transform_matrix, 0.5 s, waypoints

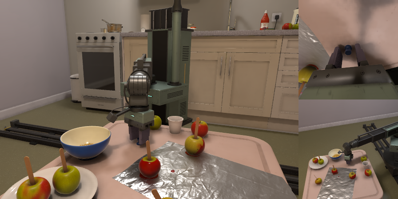R 535 463 25, 0 0 -100, 0 -100 0, 38. Base. Camera 996 957 337, -70 -67 -25, -70 72 0
matrix: 1.000 0.001 -0.002 0.535 0.001 -1.000 0.001 0.463 -0.002 -0.001 -1.000 0.025; gripper: 0.038
base: 0.000 0.000 0.000

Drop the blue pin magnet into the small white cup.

matrix: 1.000 0.000 0.000 0.535 0.000 -1.000 0.000 0.463 0.000 0.000 -1.000 0.032; gripper: 0.013
